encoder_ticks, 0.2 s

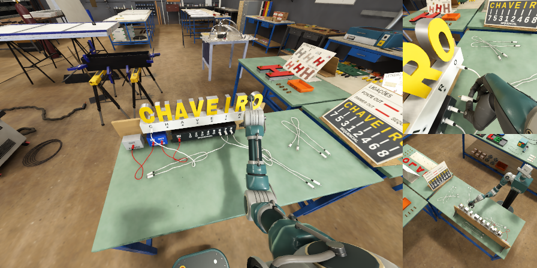R joints 28 12 12 93 -9 -87 88, 637 -364 152, 59 25 -77, 3 -96 -28, 1, tips 17 34 106, 19 56 108, 7 45 65, -10 42 58, -22 41 52. Torso joints 768. Base. Head -11 46. Camera 133 -20 670, 68 -14 -72, -20 -98 0
2367,2189,2185,3112,1945,1053,3048,1,17,34,106,19,56,108,7,45,65,-10,42,58,-22,41,52,768,0,0,2048,1918,2569

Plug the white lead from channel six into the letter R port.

2397,2182,2176,3071,1920,1060,3070,0,17,38,104,20,51,105,7,45,65,-10,42,57,-21,41,52,768,0,0,2048,1918,2569
